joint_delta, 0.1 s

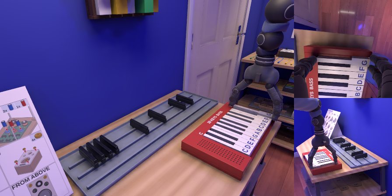R joints 123 59 -129 119 -74 10 -39, 644 -408 63, 0 0 -100, -100 -8 0, 139, tips 0 -81 178, 15 81 179, -15 80 179. Torso joints 576. Base. Camera 442 356 438, 66 -61 -43, -69 -72 -3

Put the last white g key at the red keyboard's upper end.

R497500500500502497500485t500509502i500493502m500493502 B500500500
